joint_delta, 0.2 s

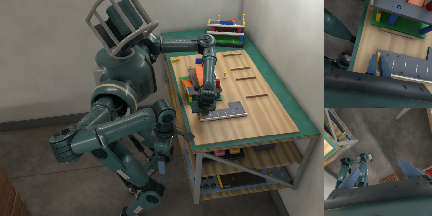R joints 27 108 -6 125 -64 98 -149, 287 -385 257, 0 0 -100, 0 -100 0, 110. L joints 90 15 -109 100 -85 98 16, 359 100 38, -16 44 -88, 94 35 0, 11. Torso joints 348. Base. Camera 446 -1041 1071, -18 73 -66, 98 21 -4

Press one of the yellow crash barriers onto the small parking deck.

R491499508497500501500500 L490499493494490490497489 B500500500
